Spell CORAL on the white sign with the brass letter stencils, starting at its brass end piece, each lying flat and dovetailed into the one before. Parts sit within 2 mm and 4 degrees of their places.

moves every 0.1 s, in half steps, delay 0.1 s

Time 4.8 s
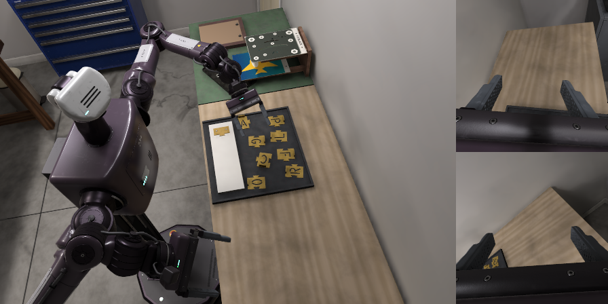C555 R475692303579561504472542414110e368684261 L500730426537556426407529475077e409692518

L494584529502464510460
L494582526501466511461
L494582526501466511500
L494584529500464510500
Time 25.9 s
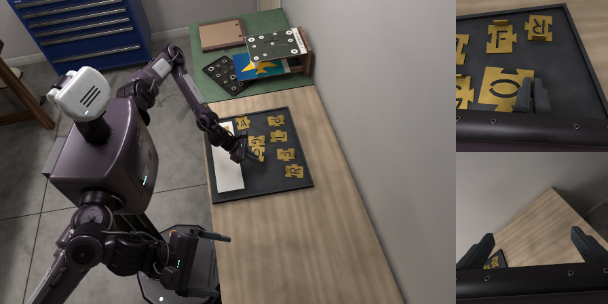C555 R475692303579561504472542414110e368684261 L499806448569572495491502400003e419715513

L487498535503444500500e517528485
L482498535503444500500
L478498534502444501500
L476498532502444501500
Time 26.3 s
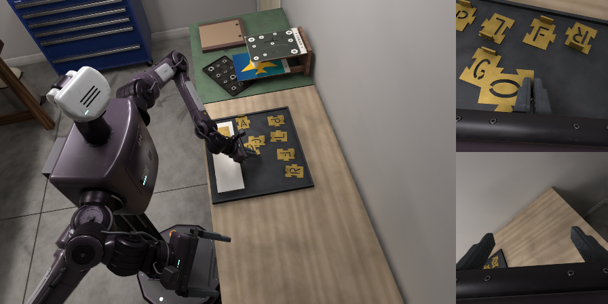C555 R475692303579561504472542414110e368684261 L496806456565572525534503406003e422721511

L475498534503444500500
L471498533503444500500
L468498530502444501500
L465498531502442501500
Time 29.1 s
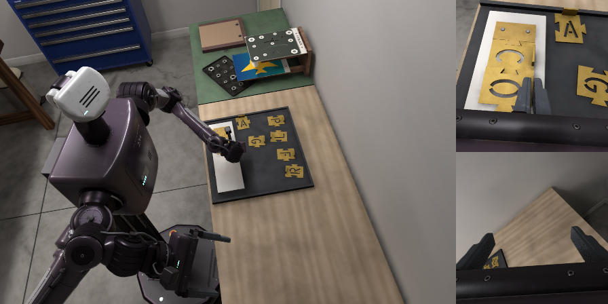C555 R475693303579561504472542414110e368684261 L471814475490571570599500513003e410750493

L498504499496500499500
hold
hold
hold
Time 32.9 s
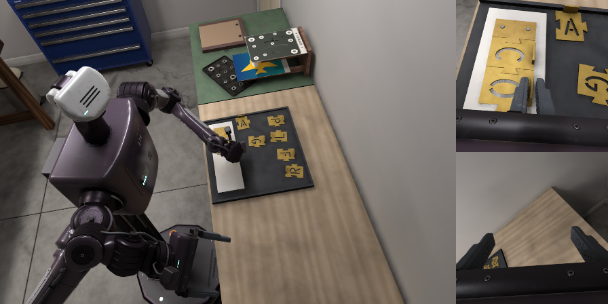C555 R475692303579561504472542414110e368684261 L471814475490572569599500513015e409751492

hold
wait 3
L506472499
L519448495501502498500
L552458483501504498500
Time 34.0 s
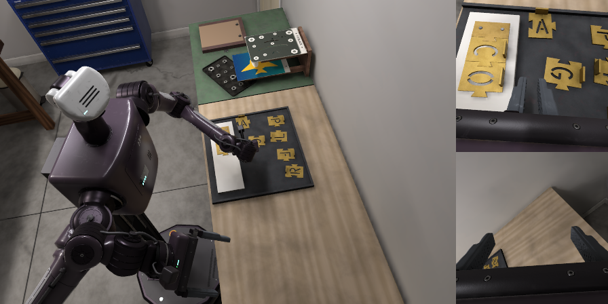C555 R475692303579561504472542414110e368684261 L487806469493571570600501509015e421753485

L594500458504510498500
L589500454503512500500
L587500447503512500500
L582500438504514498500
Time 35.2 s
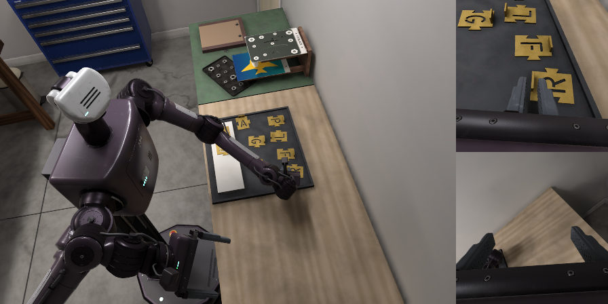C555 R475693303579561504472542414110e367684261 L528811436510564576599500487015e454748447

hold
hold
hold
L500514513
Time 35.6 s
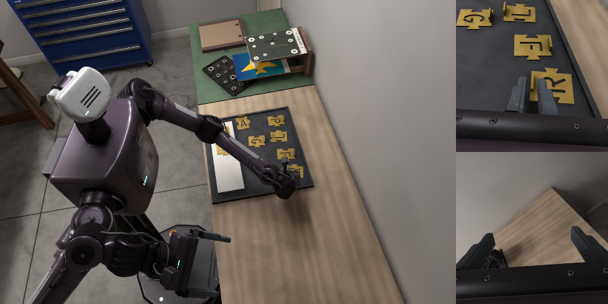C555 R475693303579561504472542414110e367684261 L528811437511564576599500486015e454748448

L501530524
L501530524
L500520518
L500510510
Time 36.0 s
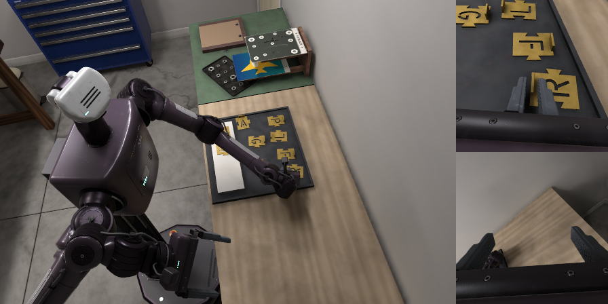C555 R475693303579561504472542414110e367684261 L529816440510564576599500486015e454748447

hold
hold
L499498502500500500485
hold
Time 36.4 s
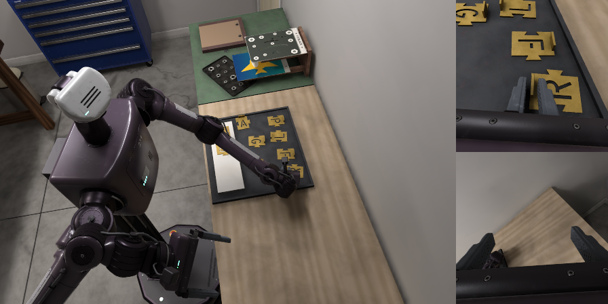C555 R475693303579561504472542414110e367684261 L529818441511564576599500486015e454748447

hold
hold
hold
hold
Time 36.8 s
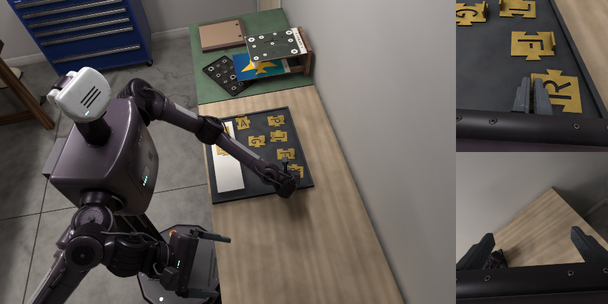C555 R475693303579561504472542414110e367684261 L529818441510564576599500486004e454748447

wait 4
L497498503
hold
hold
L497468503500504500500
L496442505498510499500
L491442511498528499500
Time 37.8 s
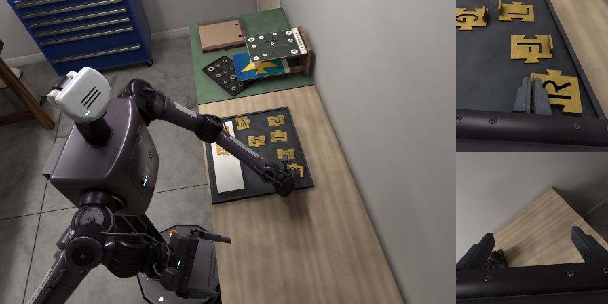C555 R475693303579561504472542414110e367684261 L530814441512564575599500484003e454748449

L483454515500546500500
L475472515501556498500
L470486514500558497500
L469494513500558500500
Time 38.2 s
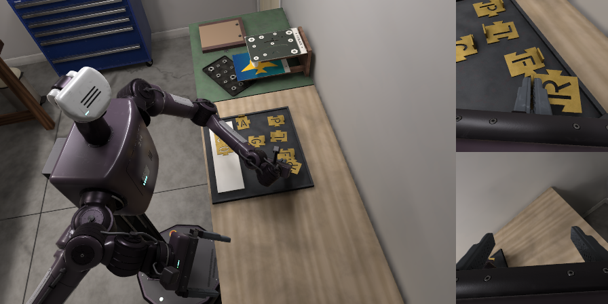C555 R475692303579561504472542414110e367684261 L526806444539564566587499450003e447748470

L470496512500558500500
L468498510498558499500
L468498510498556499500e495408581
L466500511498556499500e492406571
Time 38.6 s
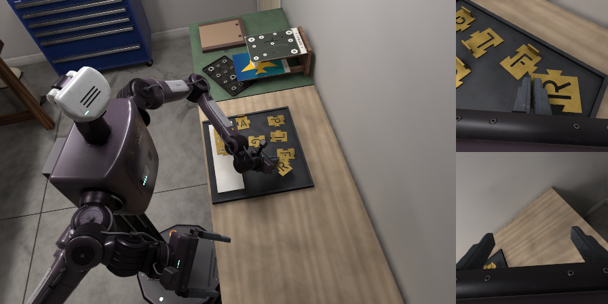C555 R475692303579561504472542414110e367684261 L519805446563564543557499418003e441736491

L463500511498558499500
L461498512498558499500
L461496512498556499500
L458498510498556499500
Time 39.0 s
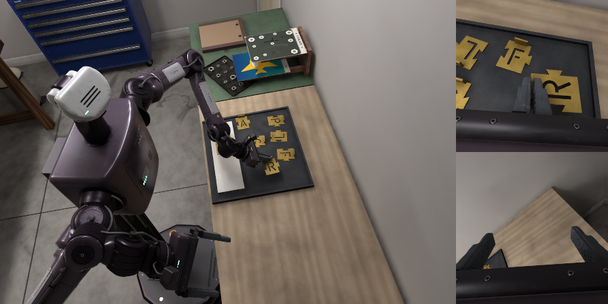C555 R475692303579561504472542414110e367684261 L511805448575565511516498401003e439716505

L460498508498558499500
L458500507498558499500
L457498509498558499500
L456498510499558502500
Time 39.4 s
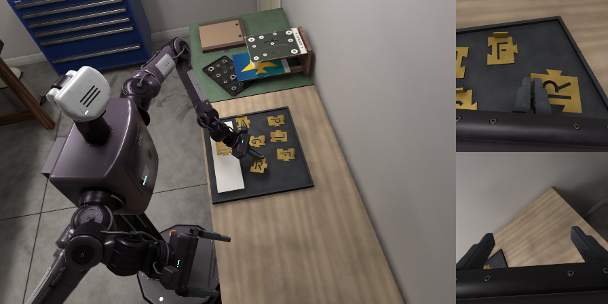C555 R475692303579561504472542414110e367684261 L502805451573564477473497404003e426707513

L454500509499558502500
L451500509499558502500
L451498512499558502500
L451498512499558502500
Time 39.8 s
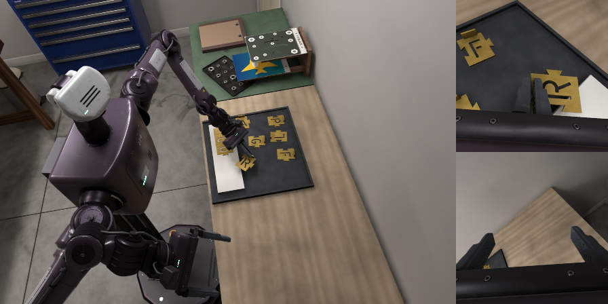C555 R475692303579561504472542414110e368684261 L492805453556565448434496425003e416701517

L451500512499558502500
L450500514499558502500
L450502514499558502500
L452512515499554502500
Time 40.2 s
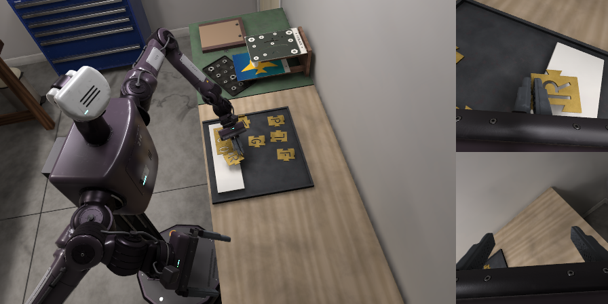C555 R475692303579561504472542414110e368684261 L481805456528564429408496460003e414699517

L455524515499544502500
L471530510500526500500
L486532504
L494520501502502501500
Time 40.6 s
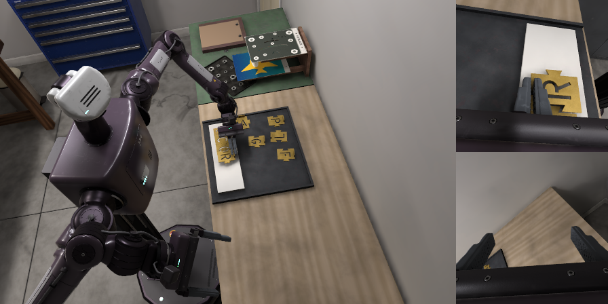C555 R475692303579561504472542414110e368684261 L473811459508564423401495486003e419702516

hold
hold
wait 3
L500498497
hold
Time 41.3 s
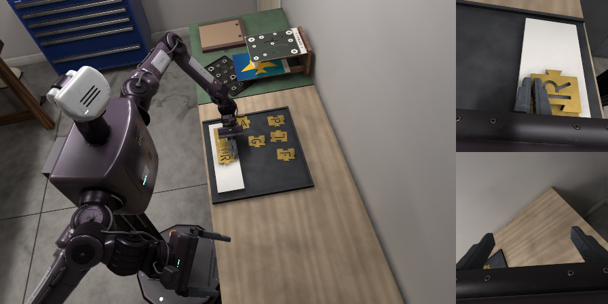C555 R475692303579561504472542414110e368684261 L473813459507564424401495487003e421703515

L498498496
hold
hold
hold
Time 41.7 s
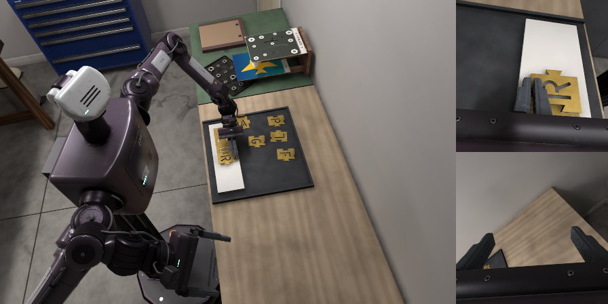C555 R475692303579561504472542414110e368684261 L473813458507564424401495487003e421703515

L498502499
L498506499499500502500
hold
L496500502
L496500502500500497500
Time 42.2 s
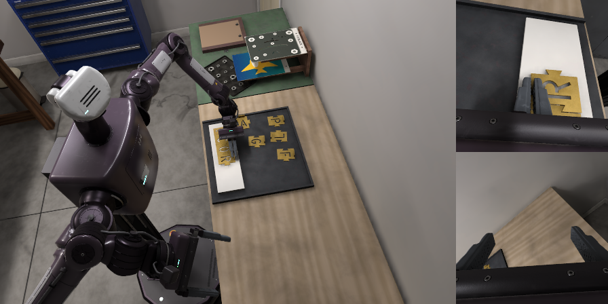C555 R475692303579561504472542414110e368684261 L473814458506564423401494487003e422704515

L494500501501500496500
L496500499502500494500
L497500500501500493500
hold
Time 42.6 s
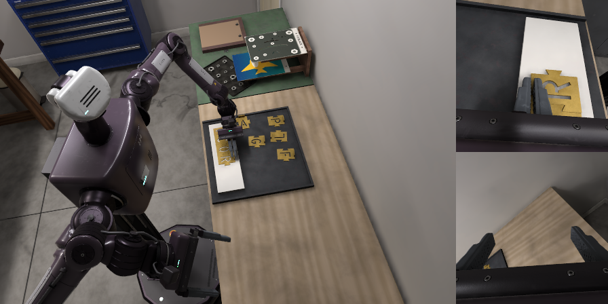C555 R475692303579561504472542414110e368684261 L473814458509564424401498487003e421703515

L498500499
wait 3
L497498500
hold
hold
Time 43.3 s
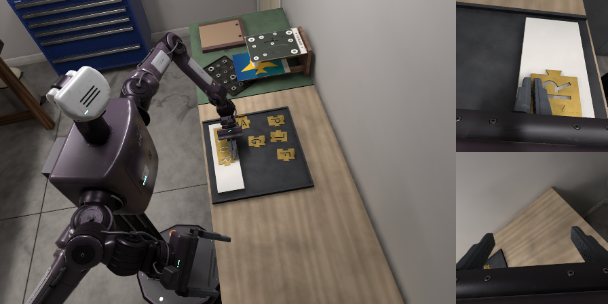C555 R475692303579561504472542414110e368684261 L473814458510564424401500487003e421703515

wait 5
L497498500500500500512
hold
hold
hold
hold
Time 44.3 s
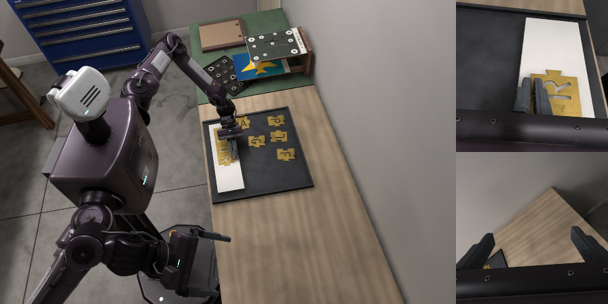C555 R475692303579561504472542414110e368684261 L473814458510564424401500487012e421703515

hold
hold
hold
L500470503500494500500
L501446514500486500500
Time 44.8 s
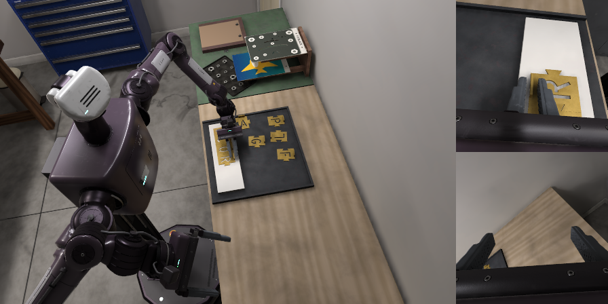C555 R475692303579561504472542414110e368684261 L473813459510564424401499486015e421703515

L501458537501470498500
L505482561501452498500
L506496572500444500500
L507500573500442500500
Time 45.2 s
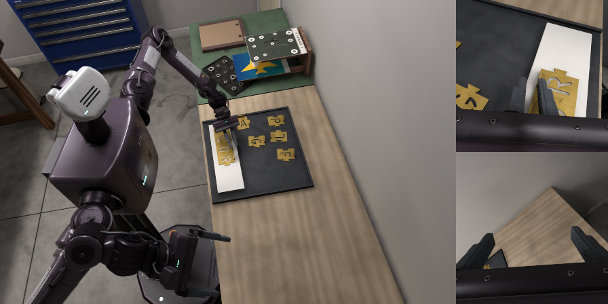C555 R475692303580561504472542414110e368684261 L474806469531565430409500460015e409697518

L507502573502442501500
L507502573502442501500
L505502573500444500500
L503502575500444500500
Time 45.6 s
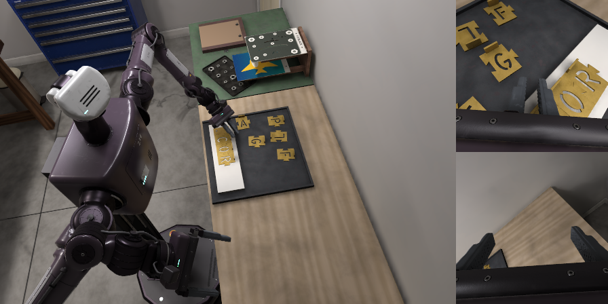C555 R475692303579561504472542414110e368684261 L476807485557565450435499424015e401693519

L502502577500442500500
L501500578502442501500
L499500577502442501500e504496498
L501502575503444500500e513498500
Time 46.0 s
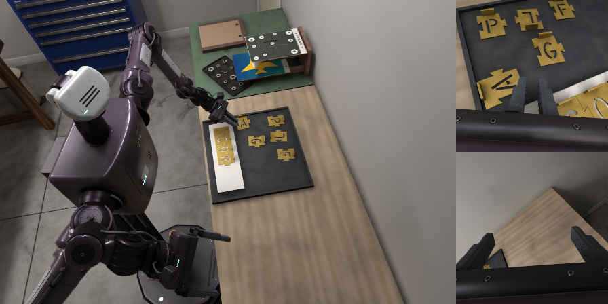C555 R475692303579561504472542414110e368684261 L477807502572566479473499404015e398691518

L500506572500446500500
L503510569500450500500
L502518551502468501500
L504520529502486501500
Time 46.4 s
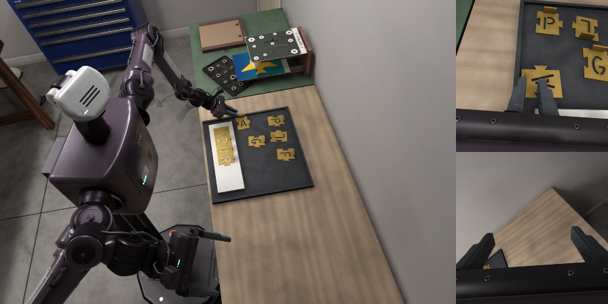C555 R475692303579561504472542414110e368684261 L478809518575566508511499401015e401692518

L503514513
L499504504501498498500
hold
L497498497500500500500
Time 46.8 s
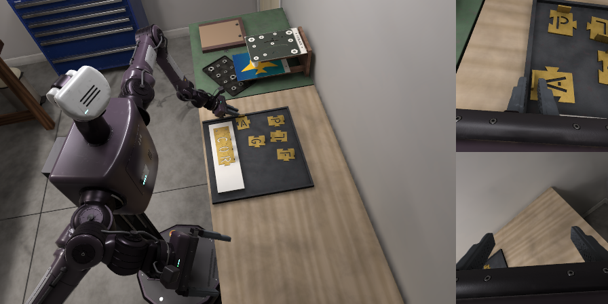C555 R475692303579561504472542414110e368684261 L479812521574566512515500401015e404694518

hold
hold
L513510500
L524522502
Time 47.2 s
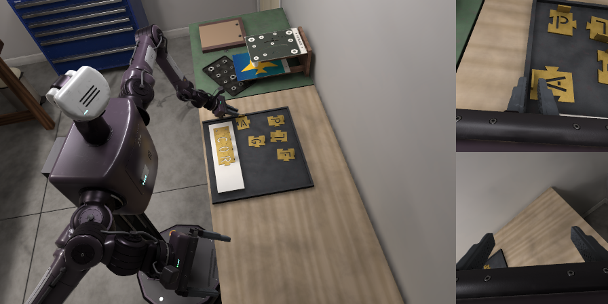C555 R475692303579561504472542414110e368684261 L479812521574566511515500401015e404694518

L524524499
L516518500
L507506501
hold
